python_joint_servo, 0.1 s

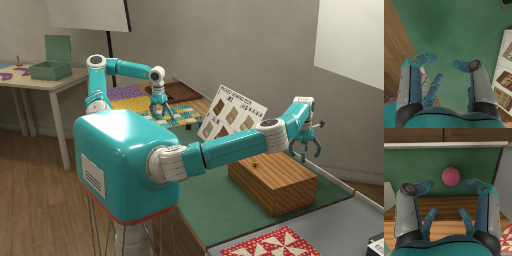R joints 98 56 -86 59 -80 85 -8, 628 -356 131, 13 -4 -99, -86 -51 -9, 72, tips 0 -43 123, 43 0 123, 0 43 123, -42 0 123. L joints 125 88 -110 120 -66 80 69, 388 329 163, 1 0 -100, 94 35 1, 29, tips 0 21 123, 37 0 123, 0 -21 123, -75 0 122. Torso joints 331. Base. Camera -507 -1099 825, 56 73 -40, 79 -62 -3
right.servo_j([1.703, 0.977, -1.494, 1.024, -1.399, 1.476, -0.137])
right.gripper.move(0.072)
right.move_thumb(0.000, -0.043, 0.123)
right.move_index(0.043, 0.000, 0.123)
right.move_middle(0.000, 0.043, 0.123)
right.move_ring(-0.042, 0.000, 0.123)
left.servo_j([2.175, 1.537, -1.911, 2.101, -1.154, 1.392, 1.209])
left.gripper.move(0.029)
left.move_thumb(0.000, 0.021, 0.123)
left.move_index(0.037, 0.000, 0.123)
left.move_middle(0.000, -0.021, 0.123)
left.move_ring(-0.075, 0.000, 0.122)
torso.move(0.331)
base.move(0.000, 0.000, 0.000)

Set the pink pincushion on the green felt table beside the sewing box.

right.servo_j([1.654, 0.942, -1.498, 0.961, -1.417, 1.422, -0.180])
right.move_ring(-0.043, 0.000, 0.123)
left.gripper.move(0.030)
left.move_thumb(0.000, 0.022, 0.123)
left.move_index(0.037, 0.000, 0.124)
left.move_middle(0.000, -0.022, 0.123)
base.move(0.000, 0.000, -0.001)
